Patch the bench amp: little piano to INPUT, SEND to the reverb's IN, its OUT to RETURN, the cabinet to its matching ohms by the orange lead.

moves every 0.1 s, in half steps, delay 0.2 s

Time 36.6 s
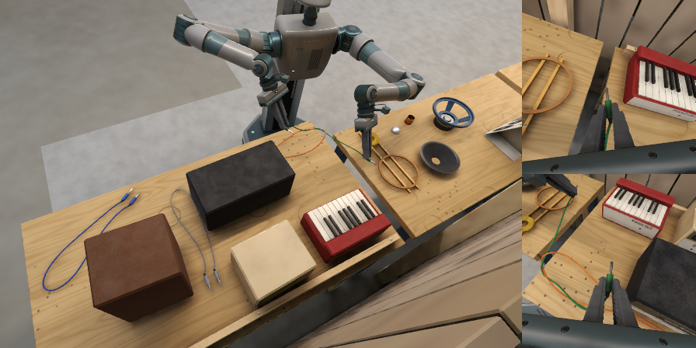C557 R530738471540583461429501429013e431679543 L619754442518578439431466436012e678723523

B498511431
B498510439
B498508449
B498506461
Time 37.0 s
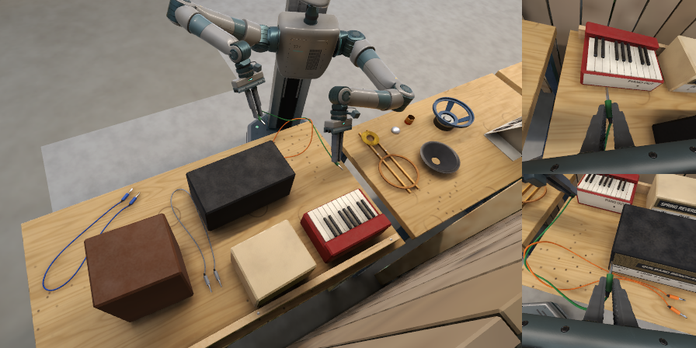C557 R504738483531583453417501445013e422679574 L585753437505578437420466451012e660723504

L503498503499500503500 B499504474
B500502488
hold
hold
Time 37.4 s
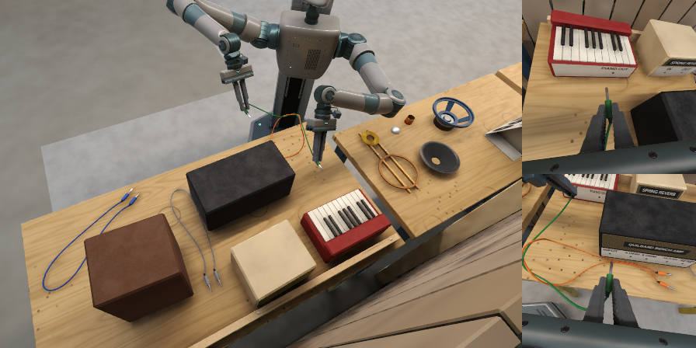C557 R494738490527582451412501452013e420679587 L571753437500577437416465458012e652723498

hold
hold
hold
hold
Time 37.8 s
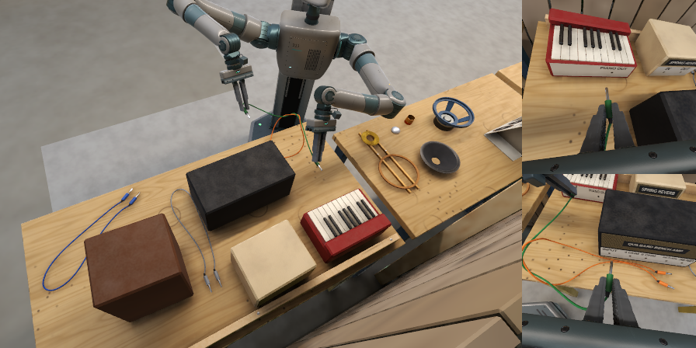C557 R494738489527583451412500452013e420679587 L572753436499577437416465458012e652723498

R504524501 L506522500
R506554500 L508546497
R508590497 L507574485
R510608492500498500500e497530461 L503582472502498499500
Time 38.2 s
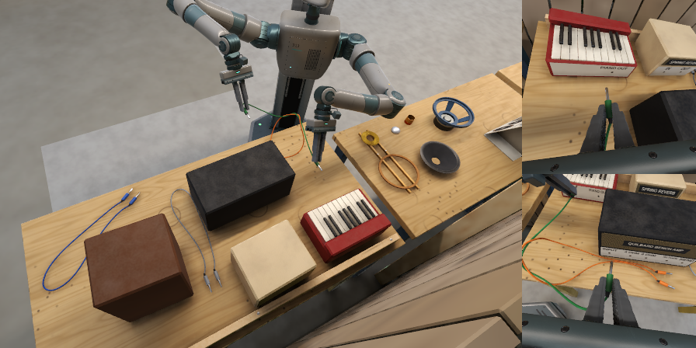C557 R495742489527583451412500452013e420679586 L572757436499577437416465458012e653726498

R516614486e505530446 L500578456
R521612476e513526432 L493566443
R527598463e526518421 L491550436
R532586453e533516412 L487540432
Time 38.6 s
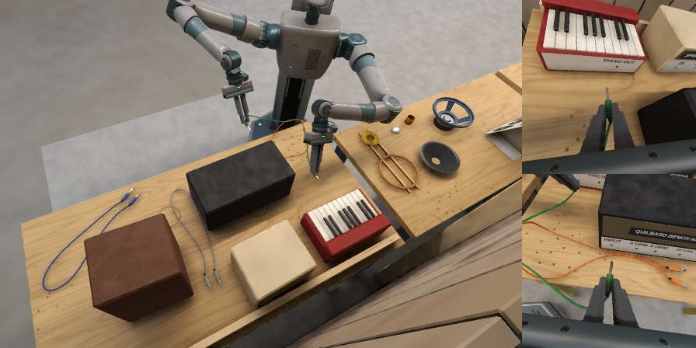C557 R497762486528583451413501452013e420684578 L572770429500578438416466457012e651733497

R536570443e541514410 L487532431
R538558438498500501500e543514411 L485528433
R535546441e541514422 L487526439
R531534449e539514434 L491522448
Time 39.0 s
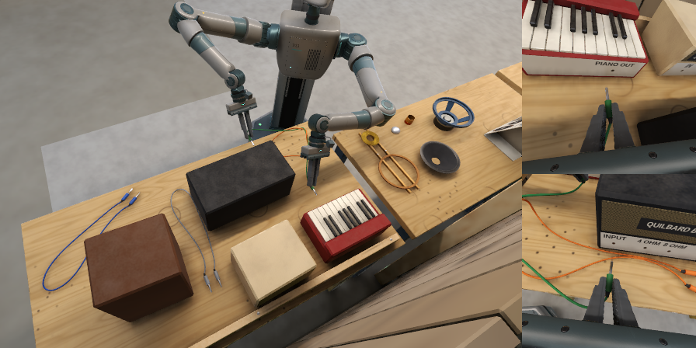C557 R503776477528583451413501451013e427686563 L569778417500578438416466457012e645736496

R521518468e526510457 L495512468
Re515506476
hold
hold
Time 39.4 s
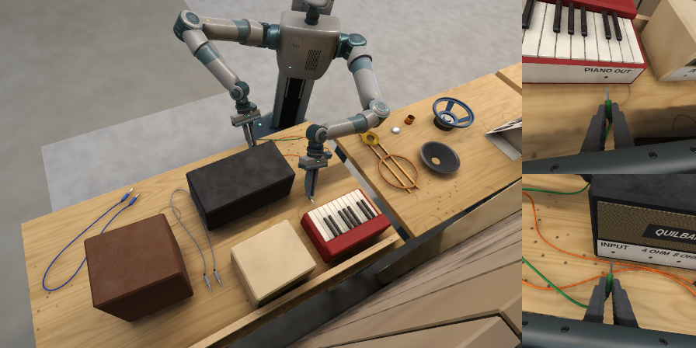C557 R507781470527583451413500451013e432688555 L568781409500578438416466457012e640737496

R501498504
L503500501
hold
L501498502
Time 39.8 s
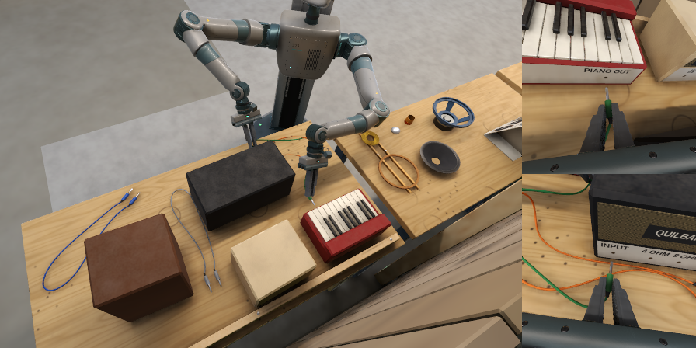C557 R507781470528583451413500451013e432688555 L568781410500578437416466457012e640737496

R501498504 L499498503
hold
hold
L503498501
hold
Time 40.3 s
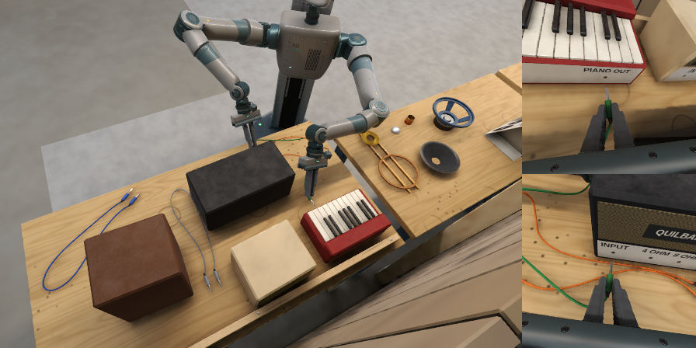C557 R506781470528583451413500451013e431688555 L567781410500578437416466457012e640737496

hold
R510498486501498502500 L512496485
R516496473 L519496470497500499500
R519496470 L521496468
R516496478 L515498476
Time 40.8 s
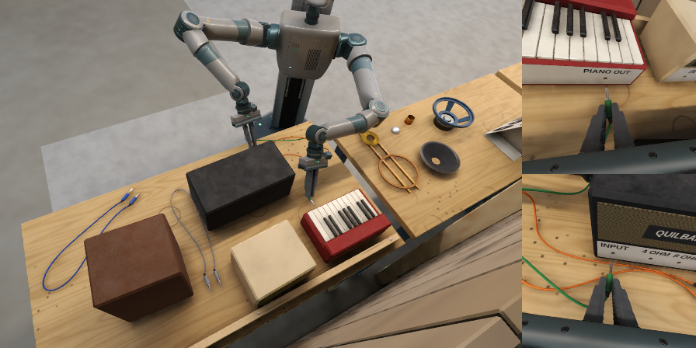C557 R507781468527583451413500451013e433687553 L569781407500578437416466457012e640737496

R510498486 L510496486
R508498491 L507494489
R506498494
hold
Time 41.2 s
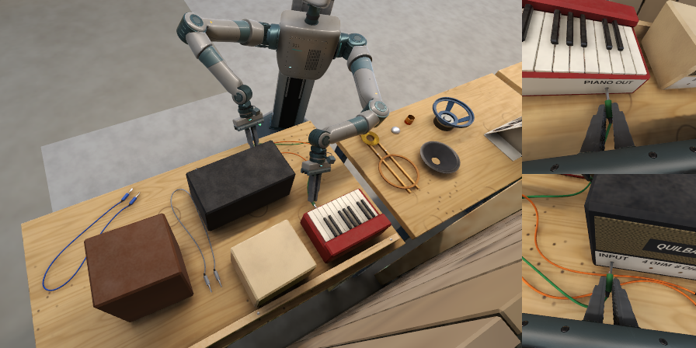C557 R509781464527583451413500451013e436687550 L571781403501577437416466458012e639737496

hold
L503498501
hold
hold
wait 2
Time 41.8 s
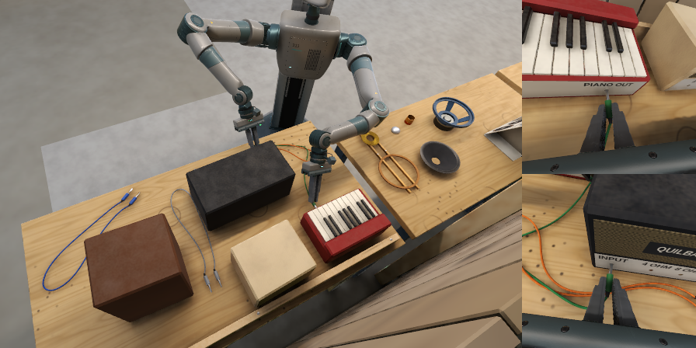C557 R510781464527583451413500451013e436687550 L571781403501577437416466458012e639737496

L503496503
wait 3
R507498496 L506496494
R511498488 L510496486
R515498482 L512496481
R514498480 L514498480
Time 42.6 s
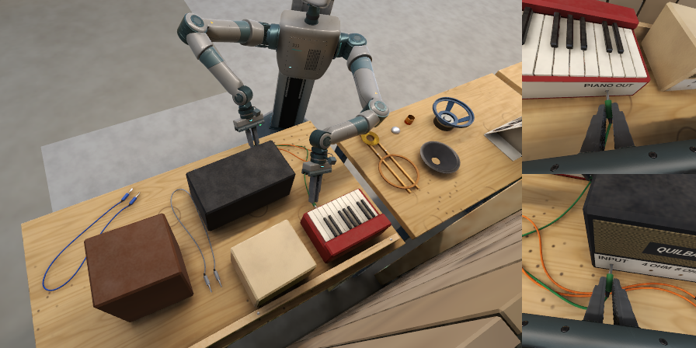C557 R510781463527583451413500451013e437687549 L572780402501577437416466457012e639737496

R517496475 L515498476
R517496475 L516498473
R520496472 L517496471
R521496468 L520496466
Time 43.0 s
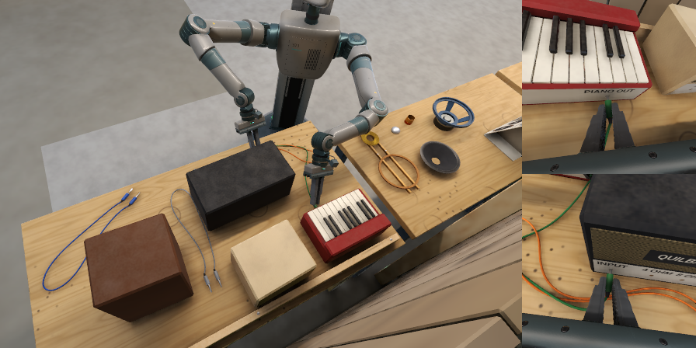C557 R511781461526584453413500451013e440686546 L573780400500579438416466457012e638736496

R519496470 L521496468
hold
hold
R511496488
